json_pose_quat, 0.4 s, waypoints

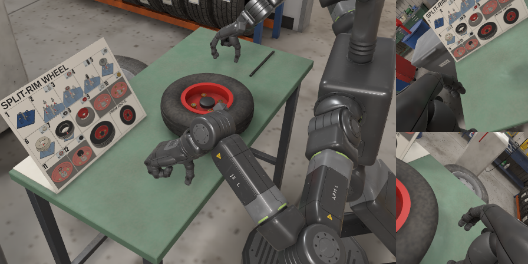R 454 -199 147, -2 1 -100, 100 -9 -2, 62, tips 15 8 124, 23 85 125, 6 85 125, -10 40 66, -21 40 59. L 367 424 188, 0 1 -100, -100 0 0, 64, tips 15 -7 124, 23 -86 126, 6 -86 125, -10 -40 66, -22 -39 59. Base. Camera 42 1039 940, 29 -69 -66, -92 -39 0
{"right": {"position": [0.454, -0.199, 0.147], "rotation": [0.012, -0.737, -0.676, 0.003], "gripper": 0.062, "thumb": [0.015, 0.008, 0.124], "index": [0.023, 0.085, 0.125], "middle": [0.006, 0.085, 0.125], "ring": [-0.010, 0.040, 0.066], "little": [-0.021, 0.040, 0.059]}, "left": {"position": [0.367, 0.424, 0.188], "rotation": [0.002, -0.706, 0.708, 0.002], "gripper": 0.064, "thumb": [0.015, -0.007, 0.124], "index": [0.023, -0.086, 0.126], "middle": [0.006, -0.086, 0.125], "ring": [-0.010, -0.040, 0.066], "little": [-0.022, -0.039, 0.059]}, "base": [0.000, 0.000, 0.000]}

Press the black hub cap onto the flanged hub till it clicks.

{"right": {"position": [0.414, -0.347, 0.161], "rotation": [0.005, -0.719, -0.695, -0.002], "thumb": [0.015, 0.009, 0.124], "little": [-0.022, 0.040, 0.059]}, "left": {"position": [0.367, 0.422, 0.188], "little": [-0.021, -0.039, 0.059]}}
